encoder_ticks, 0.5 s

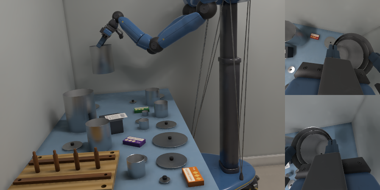R joints -1 45 97 -1 -103 0, 730 -207 422, 63 1 -77, 1 -100 0, 3. L joints -28 53 79 -18 -96 21, 730 -58 425, 64 1 -76, 1 -100 -1, 3. Torso joints 733. Base. Camera 501 1802 574, -2 -96 -27, -100 4 -8
2032,2563,3151,2042,878,2053,3,1728,2655,2946,1840,961,2284,3,733,0,0,2048

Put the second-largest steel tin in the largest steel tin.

2031,2563,3155,2038,882,2057,0,1727,2655,2952,1844,955,2278,0,734,4,108,2047
